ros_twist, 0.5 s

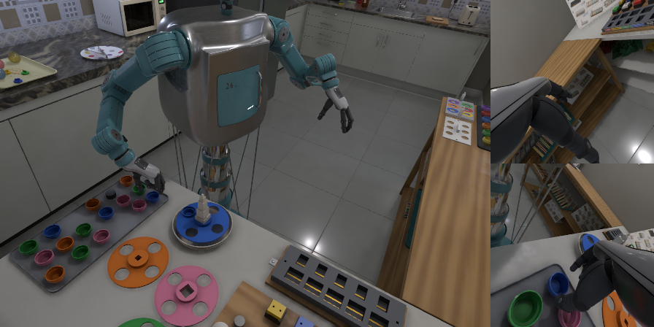R 104 -373 898, 0 0 -100, 77 63 0, 34, tips 15 13 124, 15 81 126, 6 43 74. L 360 283 1053, 0 0 -100, -100 0 0, 96, tips 15 12 123, 21 -106 124, 4 -106 125. Base. Camera 842 -706 1632, -54 58 -61, 69 72 8

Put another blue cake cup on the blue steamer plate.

right_twist: {linear: {x: 0.002, y: 0.005, z: -0.048}, angular: {x: 0.00, y: 0.00, z: 0.00}}
right_gripper: {position: 0.024}
right_thumb: {thumb_x: 0.000, thumb_y: 0.013, thumb_z: 0.000}
right_index: {index_x: 0.000, index_y: -0.017, index_z: 0.000}
right_middle: {middle_x: 0.000, middle_y: 0.000, middle_z: 0.000}
left_twist: {linear: {x: 0.000, y: 0.000, z: 0.000}, angular: {x: 0.00, y: 0.00, z: 0.00}}
left_gripper: {position: 0.096}
left_thumb: {thumb_x: 0.000, thumb_y: 0.000, thumb_z: 0.000}
left_index: {index_x: 0.000, index_y: 0.000, index_z: 0.000}
left_middle: {middle_x: 0.000, middle_y: 0.000, middle_z: 0.000}
cmd_vel: {linear: {x: 0.000, y: 0.000}, angular: {z: 0.000}}
